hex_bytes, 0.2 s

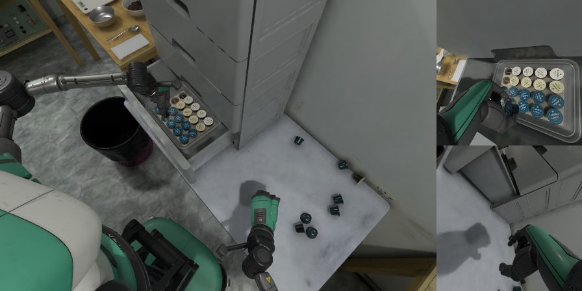R 131 755 156, 44 84 31, -13 -28 95, 26, tips 15 19 124, 15 76 125, 6 43 74, -10 40 65, -21 39 59. L -210 723 486, -3 95 -32, -12 -32 -94, 13, tips 15 -27 124, 15 -66 125, 7 -45 63, -10 -43 56, -22 -42 51. Base. Camera 850, -2 90 43, 100 3 0

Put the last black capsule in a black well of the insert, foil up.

76F6CD8D388C68D70DBA580080080080080080080080080080080080080080080079B7648778D76E8791FF5800800800800800800800800800800800800800800800800800800
